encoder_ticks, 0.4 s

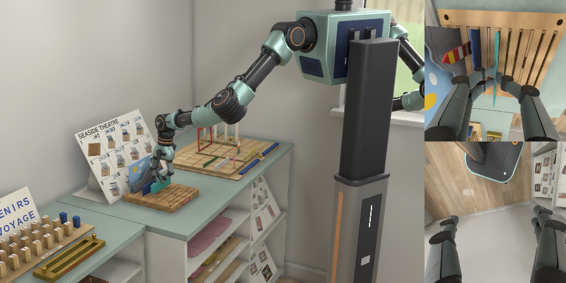R joints -58 6 126 4 -67 -16, 94 -254 70, 0 0 -100, 94 34 0, 126, tips 0 -75 146, 12 74 147, -12 74 147. L joints -6 47 72 44 -68 17, 371 592 80, 6 11 -99, -87 -48 -10, 0, tips 0 7 145, 12 -7 146, -12 -6 146. Torso joints 917. Base. Camera -1336 1436 882, 80 -51 -32, -53 -85 0
1386,2119,3477,2089,1283,1866,126,0,-75,146,12,74,147,-12,74,147,1981,2587,2869,2554,1277,2245,0,0,7,145,12,-7,146,-12,-6,146,917,0,0,2048

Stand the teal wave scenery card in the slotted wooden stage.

1386,2119,3477,2089,1283,1865,126,0,-75,146,12,74,147,-12,74,147,1990,2568,2852,2528,1287,2227,0,0,-21,128,12,17,132,-12,21,130,917,0,0,2048
